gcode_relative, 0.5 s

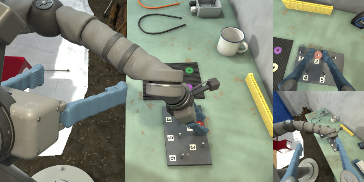R 379 -193 414, 55 55 -62, 72 -69 3, 124. L 679 -206 42, 45 -21 -87, -42 -91 0, 29. Camera 372 -427 692, 24 53 -82, 89 -45 -3

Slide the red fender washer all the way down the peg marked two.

T2 G91 G1 X-0.1 Y-0.3 Z-7.7 A0.0 B0.0 C0.0 S38.7
